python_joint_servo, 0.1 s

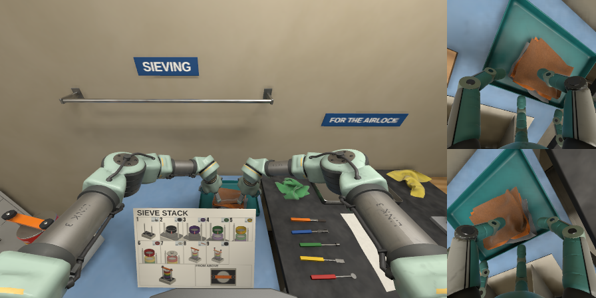R joints 84 17 -119 73 -118 58 25, 622 -105 911, 27 3 -96, -87 -42 -26, 62, tips 0 -39 146, 34 19 147, -33 19 146. L joints 82 10 -115 65 -116 60 15, 631 46 913, 26 -7 -96, 81 -53 26, 62, tips 0 39 147, 34 -19 147, -34 -20 147. Torso joints 507. Base. Head 0 36. Camera 116 0 1557, 81 0 -59, 0 -100 0
right.servo_j([1.472, 0.290, -2.073, 1.270, -2.056, 1.020, 0.437])
right.gripper.move(0.062)
right.move_thumb(0.000, -0.039, 0.146)
right.move_index(0.034, 0.019, 0.147)
right.move_middle(-0.033, 0.019, 0.146)
left.servo_j([1.433, 0.174, -2.005, 1.140, -2.020, 1.048, 0.257])
left.gripper.move(0.062)
left.move_thumb(0.000, 0.039, 0.147)
left.move_index(0.034, -0.019, 0.147)
left.move_middle(-0.034, -0.020, 0.147)
torso.move(0.507)
base.move(0.000, 0.000, 0.000)
head.move(0.001, 0.627)

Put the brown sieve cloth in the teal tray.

right.servo_j([1.523, 0.314, -2.071, 1.327, -2.063, 1.060, 0.477])
right.move_index(0.033, 0.019, 0.147)
left.servo_j([1.487, 0.195, -2.011, 1.213, -2.056, 1.092, 0.365])
left.move_thumb(0.000, 0.038, 0.147)
head.move(0.001, 0.625)
